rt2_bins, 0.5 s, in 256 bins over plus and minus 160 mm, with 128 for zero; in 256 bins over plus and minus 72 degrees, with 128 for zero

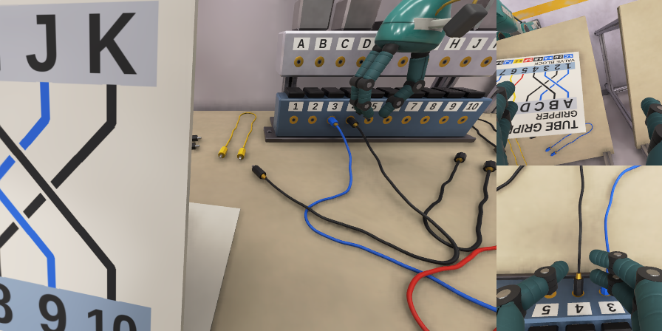R 514 -230 101, -3 6 -100, -7 100 6, 21, tips 0 -20 145, 12 18 146, -12 18 146. L 266 449 370, -1 1 -100, 30 95 1, 126, tips 0 75 145, 12 -74 147, -12 -74 147. Base. Head 0 36. Camera 196 0 202, 81 0 -58, 0 -100 0

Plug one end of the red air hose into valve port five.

0 84 84 136 125 127 81 206 128 127 128 128 129 128 128 129 128 128 128 128 128 128 128 0 128 128 128 128 128 128 128 128 128 128 128 128 128 128
